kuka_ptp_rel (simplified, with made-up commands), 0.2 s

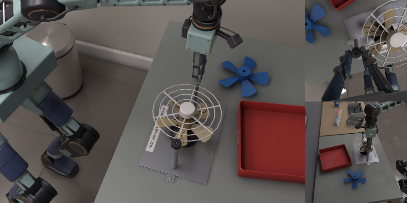R joints 1 41 44 64 -27 85 -153, 573 218 160, 1 -1 -100, 18 -98 1, 24. Torso joints 257. Base. Camera 822 -453 1018, -29 50 -82, 86 51 0

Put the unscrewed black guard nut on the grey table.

PTP_REL {A1 0.47, A2 0.41, A3 1.27, A4 -0.17, A5 -0.96, A6 0.44, A7 -7.55}
GRIP(15.5)
